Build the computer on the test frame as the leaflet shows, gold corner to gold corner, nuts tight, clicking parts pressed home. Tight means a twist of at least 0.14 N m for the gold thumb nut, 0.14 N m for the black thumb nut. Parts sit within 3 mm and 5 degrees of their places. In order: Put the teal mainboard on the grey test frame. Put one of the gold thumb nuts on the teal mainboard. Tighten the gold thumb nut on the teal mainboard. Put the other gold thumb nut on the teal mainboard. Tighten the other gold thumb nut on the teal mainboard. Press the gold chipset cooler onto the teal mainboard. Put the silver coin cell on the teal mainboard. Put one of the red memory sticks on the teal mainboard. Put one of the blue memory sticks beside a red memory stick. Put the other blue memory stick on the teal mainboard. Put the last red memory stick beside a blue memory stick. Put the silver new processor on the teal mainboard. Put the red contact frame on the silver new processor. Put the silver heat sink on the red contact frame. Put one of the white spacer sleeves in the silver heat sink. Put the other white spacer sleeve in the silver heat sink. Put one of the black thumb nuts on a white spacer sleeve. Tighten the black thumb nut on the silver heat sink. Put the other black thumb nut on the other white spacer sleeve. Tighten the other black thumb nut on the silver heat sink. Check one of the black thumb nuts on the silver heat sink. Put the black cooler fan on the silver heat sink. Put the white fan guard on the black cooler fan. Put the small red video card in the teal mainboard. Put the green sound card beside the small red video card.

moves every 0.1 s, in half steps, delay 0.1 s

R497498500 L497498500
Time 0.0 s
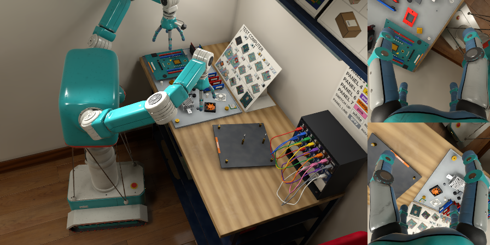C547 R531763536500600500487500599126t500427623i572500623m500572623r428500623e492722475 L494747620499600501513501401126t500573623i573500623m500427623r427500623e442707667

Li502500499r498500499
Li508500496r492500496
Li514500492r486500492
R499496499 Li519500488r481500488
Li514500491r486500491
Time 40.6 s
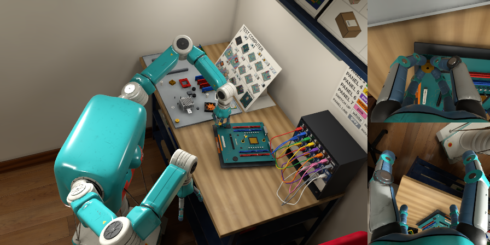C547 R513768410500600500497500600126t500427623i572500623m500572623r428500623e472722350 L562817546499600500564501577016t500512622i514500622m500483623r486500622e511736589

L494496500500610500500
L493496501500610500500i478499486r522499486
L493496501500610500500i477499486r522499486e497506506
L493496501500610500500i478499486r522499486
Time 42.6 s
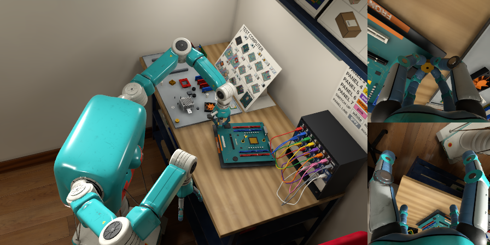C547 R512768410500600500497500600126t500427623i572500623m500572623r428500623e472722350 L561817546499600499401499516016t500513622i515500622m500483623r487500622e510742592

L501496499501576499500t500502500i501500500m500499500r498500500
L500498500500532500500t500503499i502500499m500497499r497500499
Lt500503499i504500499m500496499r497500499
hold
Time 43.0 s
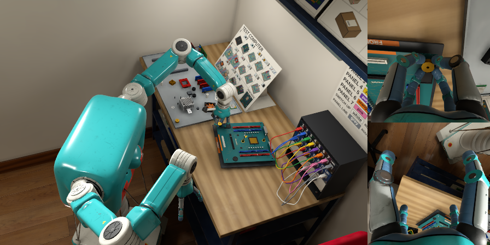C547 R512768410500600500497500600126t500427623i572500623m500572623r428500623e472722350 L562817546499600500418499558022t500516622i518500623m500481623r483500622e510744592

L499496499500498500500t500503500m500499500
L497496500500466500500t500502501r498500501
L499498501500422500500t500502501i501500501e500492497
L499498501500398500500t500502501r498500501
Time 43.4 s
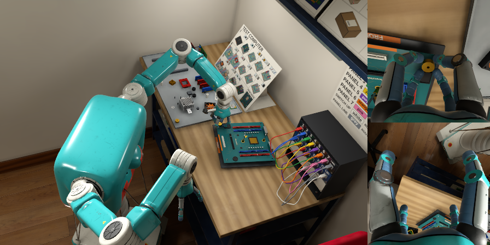C547 R512768410500600500497500600126t500427623i572500623m500572623r428500623e472722350 L562817546499600500409499541027t500519622i520500622m500479623r481500622e510744592

L499496499500392500500
L497498500500390500500
L499498501500392500500e500494497
L499496501500392500500
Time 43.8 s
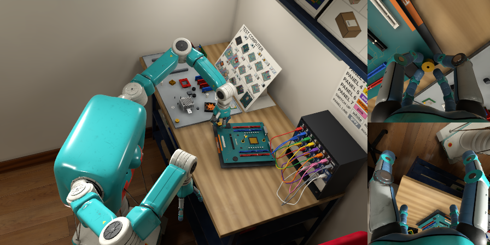C547 R512768410500600500497500600126t500427623i572500623m500572623r428500623e472722350 L562817546499600500408499461028t500521623i521500623m500479623r480500623e510743592

L499496499500390500500
L499498499500390500500e500492497
L499498501500392500500
L499496501500392500500
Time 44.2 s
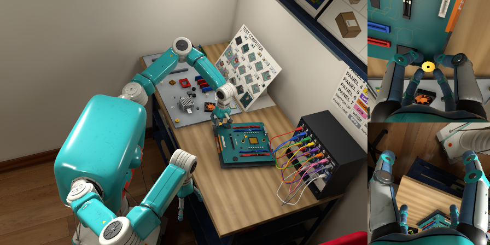C547 R512768410500600500497500600126t500427623i572500623m500572623r428500623e472722350 L562817546499600500467500406028t500521623i521500623m500479623r480500623e510741591

L499498501500390500500e499494499
L500496500500390500500
L499496499500392500500
L497498500500390500500e500490494
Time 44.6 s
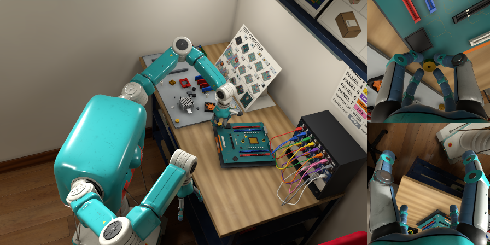C547 R512768410500600500497500600126t500427623i572500623m500572623r428500623e472722350 L562817546499600500548500412028t500521623i521500623m500479623r480500623e510740591

L497498500500390500500
L499496499500392500500
L499496501500390500500
L499496501500390500500e501492496
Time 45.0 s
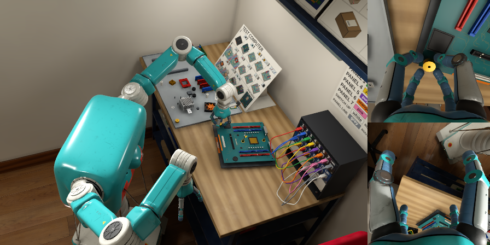C547 R512768410500600500497500600126t500427623i572500623m500572623r428500623e472722350 L562817546499600500597501476028t500521623i521500623m500479623r480500623e510739590

L500498500500392500500
L500498500500392500500
L499498501500390500500e500492494
L497496500500390500500
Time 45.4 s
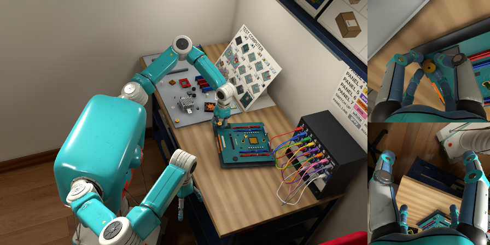C547 R512768410500600500497500600126t500427623i572500623m500572623r428500623e472721350 L562817546499600500583501556028t500521623i521500623m500479623r480500623e511737589

L499496499500390500500
L500496500500392500500
L499498501500392500500t500498500i498500500m500501500r501500500e501488493
L497498500499390501500t500495500i495500500m500504500r504500500
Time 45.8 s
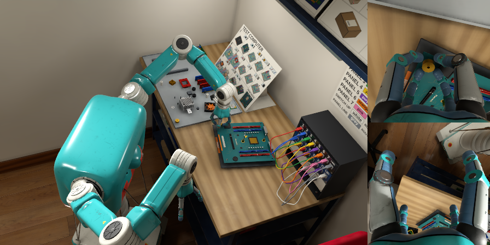C547 R512768410500600500497500600126t500427623i572500623m500572623r428500623e472722350 L562817546499600500514500599028t500521623i521500623m500479623r480500623e511736588

L499496499499392501500t500495500i495500500m500504500
L499496501500424500500t500495500i494500500m500505500r504500500
L499498501500468500500t500495500i494500500m500505500r504500500
Lt500495500i499500499m500503500r504500500
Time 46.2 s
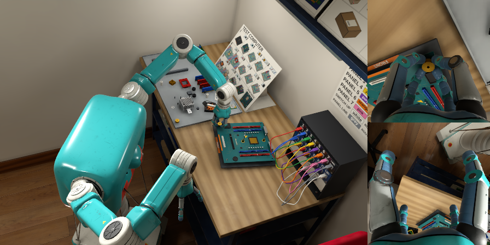C547 R512768410500600500497500600126t500427623i572500623m500572623r428500623e472721350 L562817546499600500451500587019t500515623i516500624m500483623r483500623e511734587

Lt500499499i497500499m500502499r501500500
L500498500500502500500t500492496i487500494m500512494r511500495
L500498500500534500500t500486492i478500488m500520488r518500489
L499498501501578499500i480500489m500519490e500502500
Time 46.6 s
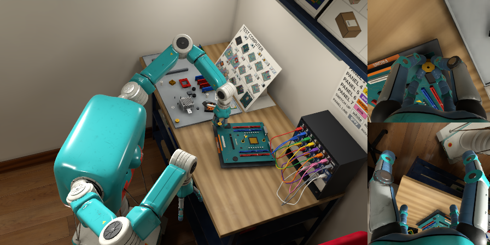C547 R512768410500600500497500600126t500427623i572500623m500572623r428500623e472721350 L562817546499600500454500589016t500514623i515500623m500484623r485500623e511734587

L499498501501602499500t500487493r517500491
L497496500500608500500t500488493r516500491
L497496500500608500500
L497498500500610500500m500519490r517500490
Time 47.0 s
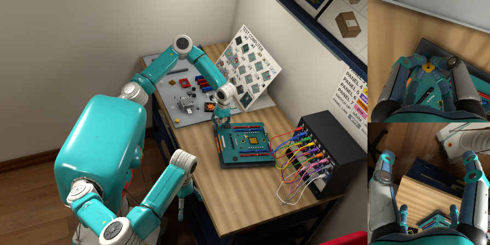C547 R512768410500600500497500600126t500427623i572500623m500572623r428500623e472722350 L562817546499600500528500596015t500513623i514500623m500484623r486500622e511735588

L497496500500610500500i481500489e500504503
L497496500500610500500t500485491i478500487m500521488r520500488
L497498500499610499500t500484490i476500485m500523486r522500486
L496498501499608499500t500483490i475500484m500525485r524500485
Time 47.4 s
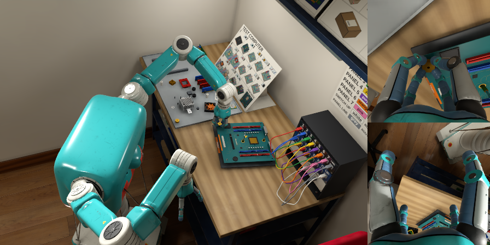C547 R512768410500600500497500600126t500427623i572500623m500572623r428500623e472722350 L562817546499600500590501543015t500513623i514500623m500485623r486500622e511737589

L496496501500608500500e499502501
L496496501500610500500m500524485
L496496501500610500500t500483489
L496498501500610500500
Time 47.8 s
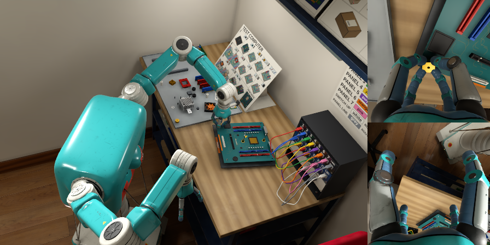C547 R512768410500600500497500600126t500427623i572500623m500572623r428500623e472722350 L562817545499600500593500463014t500513623i514500623m500485623r486500622e511738590

L496496501500610500500e500504503
L496496501500610500500
L497498503499608499500
L497496503499608499500
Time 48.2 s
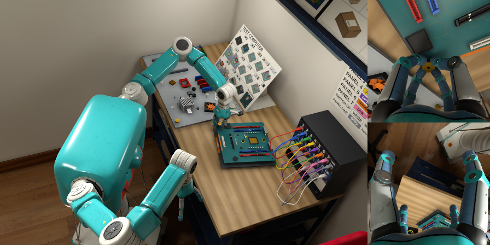C547 R512768410500600500497500600126t500427623i572500623m500572623r428500623e472721350 L562817545499600500534500406014t500513623i514500623m500485623r486500622e511740590

L497496503500610500500e499502501
L497498503500610500500
L497496503501608499500
L497496503500608500500
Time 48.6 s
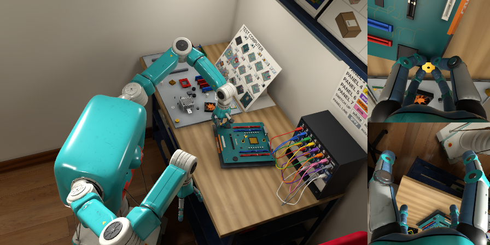C547 R512768410500600500497500600126t500427623i572500623m500572623r428500623e472722350 L562817545499600499454499411014t500513623i514500623m500485623r486500622e511741591

L497498503500610500500e500500500
L497496503500610500500
L499496501500610500500
L500498503500608500500t500485491i477500486m500522487r521500487
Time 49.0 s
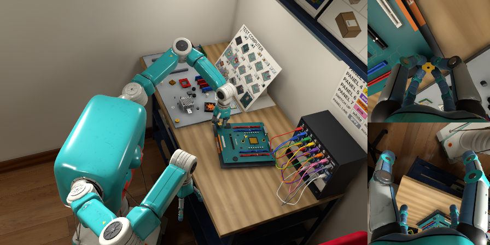C547 R512768410500600500497500600126t500427623i572500623m500572623r428500623e472722350 L562817545499600500403499475014t500513622i514500623m500485623r486500622e511742592

L499496501499608499500t500493497i489500495m500511495r510500495e499500501
L499496501499608499500t500501500i501500500m500499500r499500500
L499498501500576500500t500502500i502500500m500498500r498500500
L499498501501532499500t500502500i502500500m500497500r498500500
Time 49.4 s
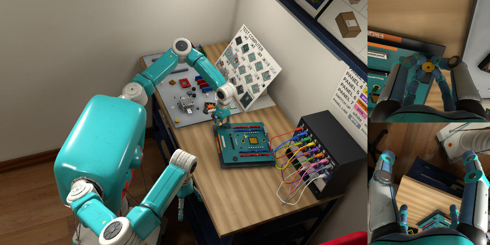C547 R512768410500600500497500600126t500427623i572500623m500572623r428500623e472722350 L562817545499600499414499551018t500515623i516500624m500483623r484500623e510743592

Lt500503500i503500500m500497500r497500500
L499498499500500500500t500505500i505500499m500496500r496500500
Lm500498500
L500496500500474500500i503500500
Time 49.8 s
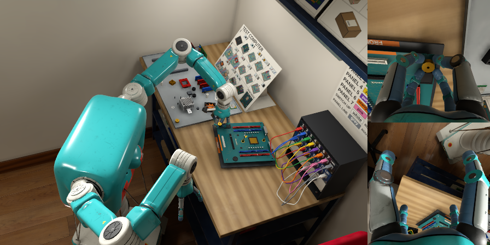C547 R512768410500600500497500600126t500427623i572500623m500572623r428500623e472722350 L562817545499600500418499557026t500519623i519500623m500480623r481500623e510743592

L499496501500430500500i501500500
L497496500500402500500
L497498500500394500500e500492497
L500498500500392500500
